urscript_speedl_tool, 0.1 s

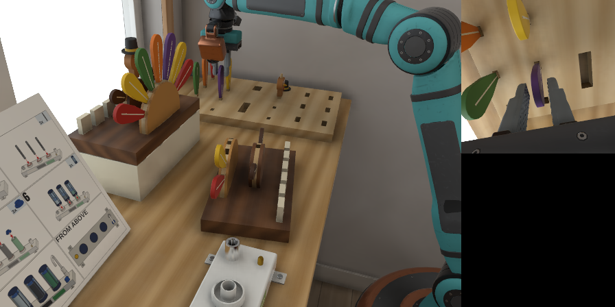R -18 435 1209, 0 100 0, 96 0 -29, 24. Base. Camera 554, 1 51 86, 100 -3 0

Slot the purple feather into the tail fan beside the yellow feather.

speedl(in_tool([0.000, 0.000, 0.000, -0.01, 0.00, 0.04]), a=5)
rq_move(199)
set_base([0.000, 0.000, 0.00])
